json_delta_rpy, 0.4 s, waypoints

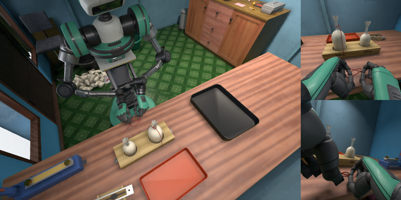R 489 -113 15, 73 12 -67, 62 -53 58, 0, tips 18 39 107, 19 50 108, 7 45 63, -10 43 56, -22 42 51. L 467 -63 36, 10 -56 -82, -99 -13 -3, 0, tips 17 -39 106, 19 -53 107, 6 -43 67, -10 -42 59, -21 -40 54. Base. Camera 931 -163 796, -55 25 -80, 48 88 -5

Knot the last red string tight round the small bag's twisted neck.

{"right": {"rotation": {"roll": 0.0, "pitch": -0.1, "yaw": 0.1}, "thumb": {"thumb_x": 1.0, "thumb_y": 7.6, "thumb_z": -4.1}, "index": {"index_x": 1.9, "index_y": -7.8, "index_z": -6.0}, "middle": {"middle_x": 0.0, "middle_y": 0.1, "middle_z": 0.0}, "ring": {"ring_x": -0.1, "ring_y": -0.4, "ring_z": 0.2}, "little": {"little_x": 0.7, "little_y": -0.8, "little_z": 0.7}}, "left": {"grip": 0.04, "thumb": {"thumb_x": 0.0, "thumb_y": 5.9, "thumb_z": 1.1}, "index": {"index_x": -0.8, "index_y": -7.8, "index_z": 1.0}, "middle": {"middle_x": 0.0, "middle_y": -0.2, "middle_z": 5.1}, "ring": {"ring_x": 0.1, "ring_y": 1.7, "ring_z": 7.2}, "little": {"little_x": 0.7, "little_y": 0.5, "little_z": 5.5}}, "base": {"forward": 0.0, "left": -0.1, "turn_left": 0.0}}
